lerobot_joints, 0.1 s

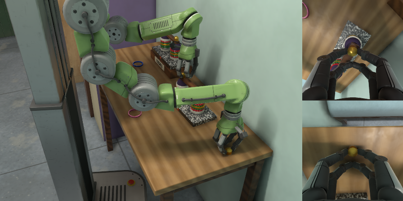R joints 0 4 33 57 142 114 -56, 531 -196 816, 0 0 -100, -95 -32 0, 18, tips 18 -16 147, 18 18 147, -18 5 142, -18 -6 143. L joints -10 -37 85 58 130 135 11, 429 134 945, 0 0 -100, 64 77 0, 17, tips 18 16 146, 18 -18 146, -18 -5 141, -18 5 141. Torso joints 780. Base. Camera 202 -999 1617, 5 82 -58, 100 -7 -2
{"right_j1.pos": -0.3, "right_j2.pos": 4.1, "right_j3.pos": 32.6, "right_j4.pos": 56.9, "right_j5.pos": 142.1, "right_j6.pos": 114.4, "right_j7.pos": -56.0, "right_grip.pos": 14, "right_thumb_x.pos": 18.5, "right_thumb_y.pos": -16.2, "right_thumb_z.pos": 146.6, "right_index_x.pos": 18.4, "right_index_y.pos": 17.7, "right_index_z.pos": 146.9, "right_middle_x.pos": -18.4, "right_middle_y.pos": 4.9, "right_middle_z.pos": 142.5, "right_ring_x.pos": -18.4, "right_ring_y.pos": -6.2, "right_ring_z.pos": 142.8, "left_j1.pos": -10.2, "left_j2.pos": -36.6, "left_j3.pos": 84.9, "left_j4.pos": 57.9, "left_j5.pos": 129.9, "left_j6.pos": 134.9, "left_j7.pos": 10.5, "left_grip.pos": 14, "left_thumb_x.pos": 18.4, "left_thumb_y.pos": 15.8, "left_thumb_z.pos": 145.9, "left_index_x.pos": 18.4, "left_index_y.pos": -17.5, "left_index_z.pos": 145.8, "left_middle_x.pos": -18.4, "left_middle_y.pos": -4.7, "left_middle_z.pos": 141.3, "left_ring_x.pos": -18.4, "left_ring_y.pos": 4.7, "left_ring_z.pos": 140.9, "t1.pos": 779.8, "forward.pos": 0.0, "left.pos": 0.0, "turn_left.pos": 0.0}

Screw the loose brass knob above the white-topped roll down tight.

{"right_j1.pos": -0.3, "right_j2.pos": 3.6, "right_j3.pos": 33.6, "right_j4.pos": 56.2, "right_j5.pos": 142.3, "right_j6.pos": 114.1, "right_j7.pos": -55.9, "right_grip.pos": 3, "right_thumb_x.pos": 18.5, "right_thumb_y.pos": 1.8, "right_thumb_z.pos": 138.7, "right_index_x.pos": 18.4, "right_index_y.pos": -8.1, "right_index_z.pos": 135.1, "right_middle_x.pos": -18.4, "right_middle_y.pos": -7.2, "right_middle_z.pos": 136.1, "right_ring_x.pos": -18.4, "right_ring_y.pos": 6.3, "right_ring_z.pos": 136.5, "left_j1.pos": -11.4, "left_j2.pos": -37.7, "left_j3.pos": 84.3, "left_j4.pos": 60.2, "left_j5.pos": 129.1, "left_j6.pos": 136.0, "left_j7.pos": -17.2, "left_grip.pos": 2, "left_thumb_x.pos": 18.2, "left_thumb_y.pos": -17.4, "left_thumb_z.pos": 126.2, "left_index_x.pos": 18.4, "left_index_y.pos": 27.3, "left_index_z.pos": 115.8, "left_middle_x.pos": -18.4, "left_middle_y.pos": 25.8, "left_middle_z.pos": 120.0, "left_ring_x.pos": -18.4, "left_ring_y.pos": -25.5, "left_ring_z.pos": 119.8, "t1.pos": 780.2, "forward.pos": -0.1, "left.pos": 0.0, "turn_left.pos": 0.0}
